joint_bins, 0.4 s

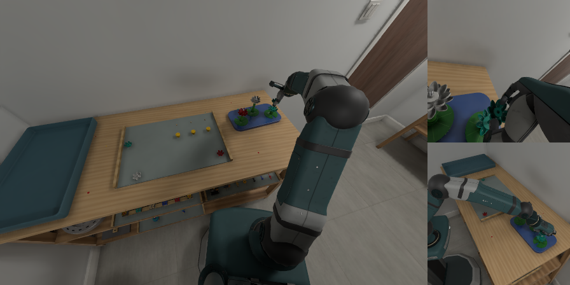R joints 11 32 84 26 20, 723 -100 103, 9 19 -98, 90 -44 -1, 21, tips 17 22 107, 17 70 108, 6 45 63. Torso joints 492. Camera 14 181 615, 60 6 -80, 10 -99 0

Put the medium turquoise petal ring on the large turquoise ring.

128 129 130 125 128 14 128 128 128 128 128 128 128 128 128 128
